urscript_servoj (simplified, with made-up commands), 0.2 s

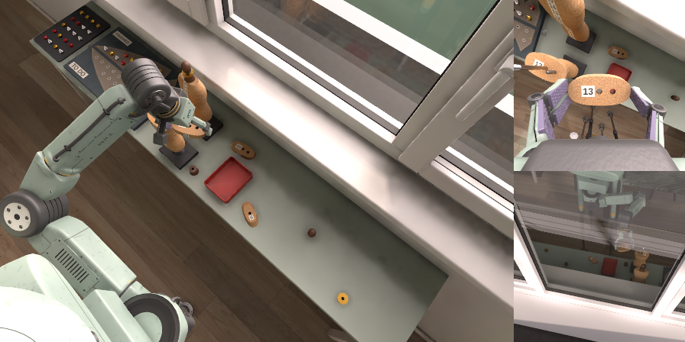R joints -99 107 59 103 -106 -103 -40, 578 317 296, 22 10 -97, 47 -88 2, 97. Torso joints 612. Base. Camera 410 -127 1006, 27 30 -92, 71 -70 -2
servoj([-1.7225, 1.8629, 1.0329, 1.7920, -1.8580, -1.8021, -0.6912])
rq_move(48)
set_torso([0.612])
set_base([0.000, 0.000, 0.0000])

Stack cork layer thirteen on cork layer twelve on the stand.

servoj([-1.7356, 1.8677, 1.0150, 1.6007, -1.8659, -1.8451, -0.2961])
rq_move(55)
